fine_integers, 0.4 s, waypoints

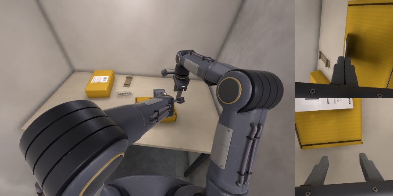R 556 -171 142, 2 0 -100, 100 5 2, 56. L 500 -51 156, 77 5 -64, -64 -4 -77, 0. Base. Head 0 46. Camera 53 -1 629, 69 0 -72, 0 -100 0
55614,-17108,14207,21531,22623,245,5605,49971,-5110,15631,-17419,16439,-7673,13,0,0,0,-5,8040

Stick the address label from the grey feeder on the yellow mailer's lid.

55610,-17047,14212,21526,22621,230,5605,47971,-5109,11631,-17400,16469,-7699,0,35,12,3,-3,8038
